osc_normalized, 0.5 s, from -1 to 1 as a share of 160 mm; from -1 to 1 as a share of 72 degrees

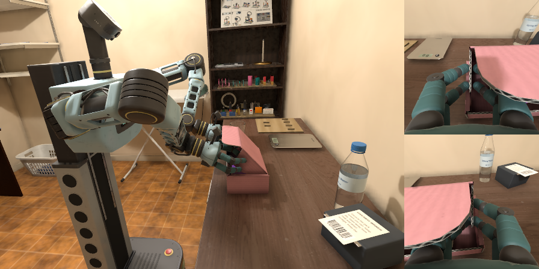R 522 -93 908, 93 -2 -38, -4 -100 -4, 0, tips 19 -6 128, 19 7 129, -19 7 128, -19 -6 129. L 514 96 907, 92 2 -38, 1 -100 -2, 5, tips 19 10 128, 19 -11 130, -19 -11 129, -19 11 129. Base. Camera 508 -763 1270, -15 92 -36, 99 13 -7

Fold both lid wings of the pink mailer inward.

[0.000, 0.000, 0.000, 0.000, 0.000, 0.000, 1.00, 0.000, 0.000, 0.000, 0.000, 0.000, 0.000, 0.000, 0.000, 0.000, 0.000, 0.000, 0.000, -0.266, -0.004, 0.107, 0.000, 0.000, 0.000, 0.93, 0.000, 0.000, 0.000, 0.000, 0.000, 0.000, 0.000, 0.008, -0.005, 0.000, 0.000, 0.000, 0.000, 0.000, 0.000]
